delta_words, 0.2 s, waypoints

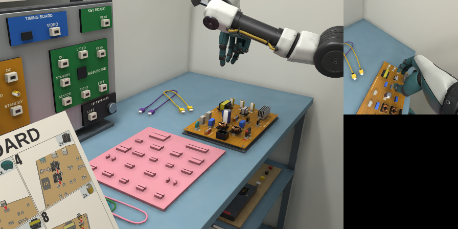R 179 279 1080, -8 100 5, 61 1 79, 33, tips 15 23 124, 24 71 125, 6 71 125, -10 40 66, -21 40 59. Base. Camera 489, 1 40 92, 100 -3 0

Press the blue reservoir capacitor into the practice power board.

R left 2 down 2 away 8 tipnear 3 tipright 5 open 1t500500500i500501500m500500500r500500499l500500499 B500500500
